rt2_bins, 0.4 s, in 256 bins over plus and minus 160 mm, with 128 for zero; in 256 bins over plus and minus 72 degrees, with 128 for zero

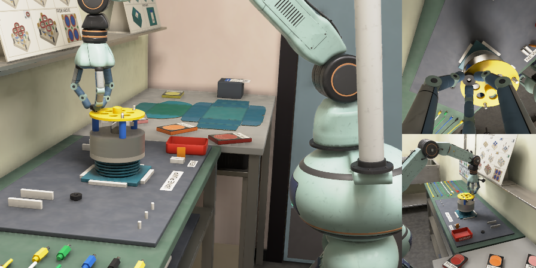R 563 142 192, 1 0 -100, -100 -9 -1, 20, tips 0 -18 146, 15 10 146, -16 9 146. Base. Camera 67 1431 465, 17 -95 -24, -98 -18 3

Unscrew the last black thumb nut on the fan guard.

0 128 128 128 128 128 121 206 128 119 131 138 136 133 118 131 131 128 128 128
